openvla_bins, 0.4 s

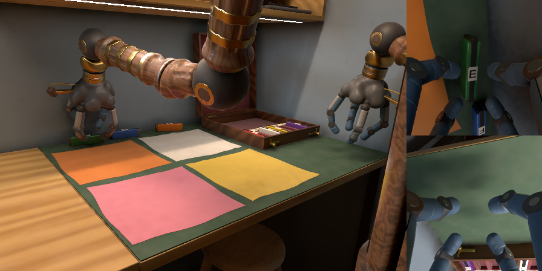R 446 -12 986, -9 84 53, -94 -25 22, 60, tips 0 -40 179, 40 0 179, 0 40 179, -39 0 179. L -347 -18 1013, -23 78 58, -93 -35 11, 55, tips 0 37 179, 38 0 179, 0 -38 179, -37 0 179. Base. Camera 324, 3 -96 -28

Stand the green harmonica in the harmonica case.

128 128 128 128 128 128 78 128 128 128 128 128 128 128 128 128 128 128 128 128 136 130 128 128 128 72 128 128 128 128 128 128 128 128 128 128 128 128 128 128 128
